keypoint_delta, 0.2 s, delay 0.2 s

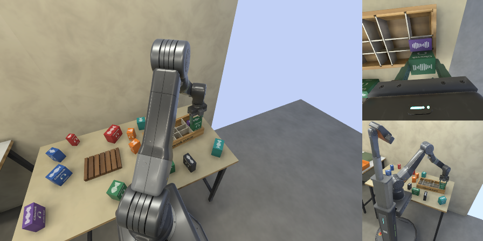R 95 645 664, 0 100 1, 86 0 52, 62. Base. Camera 769, 0 70 72, 100 0 0

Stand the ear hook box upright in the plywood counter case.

R500534500504500502496500497 B500500500
